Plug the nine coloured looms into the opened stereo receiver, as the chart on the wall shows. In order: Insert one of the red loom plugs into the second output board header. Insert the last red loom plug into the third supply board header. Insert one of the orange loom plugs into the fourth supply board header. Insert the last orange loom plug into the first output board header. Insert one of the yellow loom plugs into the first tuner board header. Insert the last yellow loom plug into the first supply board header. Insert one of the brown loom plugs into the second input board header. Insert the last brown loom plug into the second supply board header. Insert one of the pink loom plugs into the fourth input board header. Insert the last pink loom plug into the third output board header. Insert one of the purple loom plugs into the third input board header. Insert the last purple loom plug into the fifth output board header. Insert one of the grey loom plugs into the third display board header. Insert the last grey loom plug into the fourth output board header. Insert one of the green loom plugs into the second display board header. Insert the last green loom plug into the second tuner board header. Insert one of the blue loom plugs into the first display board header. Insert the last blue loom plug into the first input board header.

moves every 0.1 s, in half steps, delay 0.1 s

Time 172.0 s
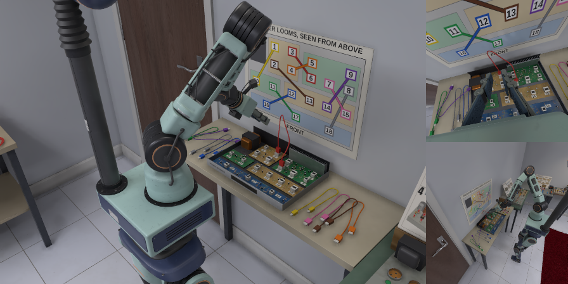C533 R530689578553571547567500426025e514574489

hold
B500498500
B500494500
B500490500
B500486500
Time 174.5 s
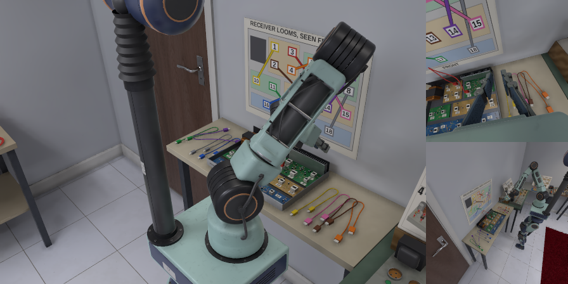C533 R574689528553571547567500426025e558574439

B500485500
B500489500
B500494500
hold
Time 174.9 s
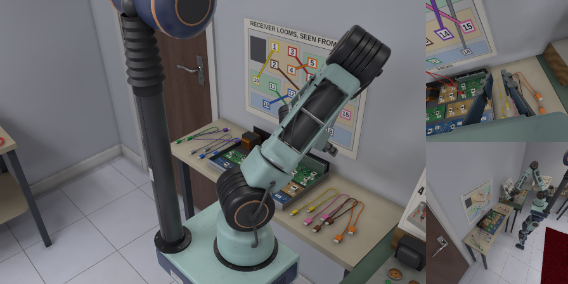C533 R579689523553571547567500426025e562574434

hold
hold
R503500500
R512500501498502499500
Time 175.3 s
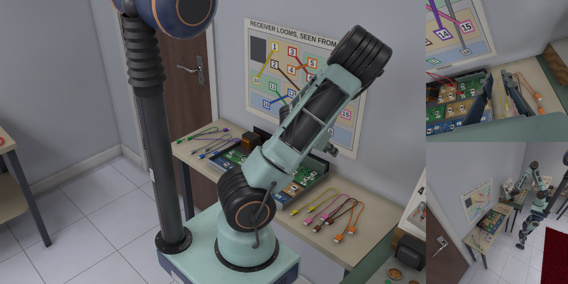C533 R579689522553571547567500426025e563574434

R526498504495504496500e510510503
R542500503490506493500e521520505
R559502501486510492500e526526509
R568504498481512491500e529532511
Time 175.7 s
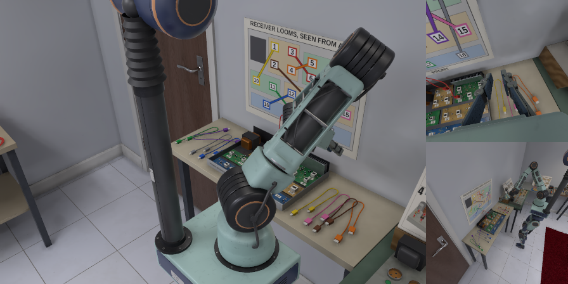C533 R585689523556571543565495424025e565576434

R577510489476514492500e533538512
R581520477470516498500e537544514
R578528468463516503500e540552517
R568538458457514508500e539558518
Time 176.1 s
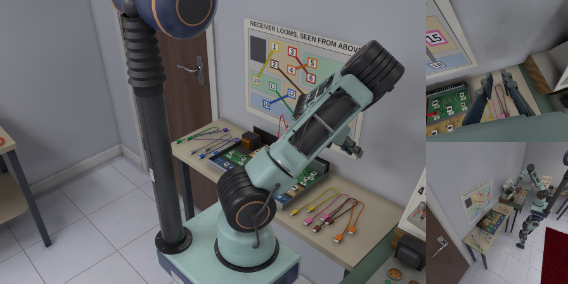C533 R601691521563574524556478420025e572584437

R553548447453512517500e537562520
R536556440451510526500e536566519
R518558439452506535500e533568519
R499560440454502546500e531572518
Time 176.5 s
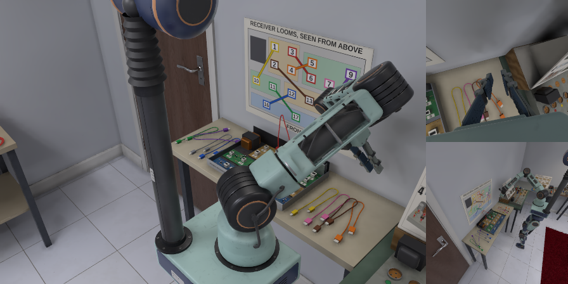C533 R613701510553584491553458426025e580598440

R483556445460498552500e527570517
R469552450466494557500
R461544459473492557500
R458536469482492556500
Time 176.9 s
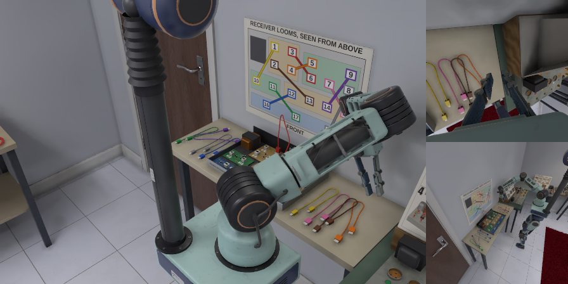C533 R610714498520591463570461440025e586613444

R458528477487492555500
R460522483492492549500e506546509
R468516489496494539500e502534511
R475510494499496529500
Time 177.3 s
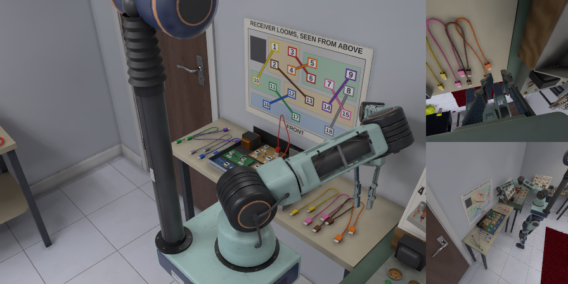C533 R601720492486587454584486448025e589625446

R484506495500498520500
R492502497500498510500
R498500499
R500500500500500500500
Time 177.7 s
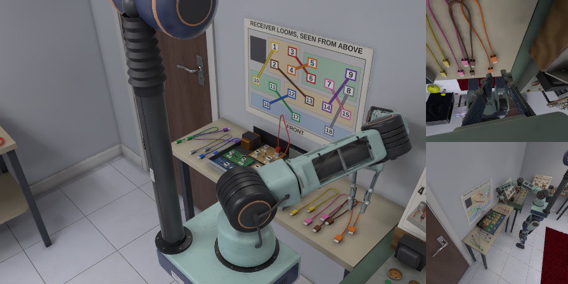C533 R597722491473584453587500450025e589630447

hold
R500500500
R500500500500500500505
hold
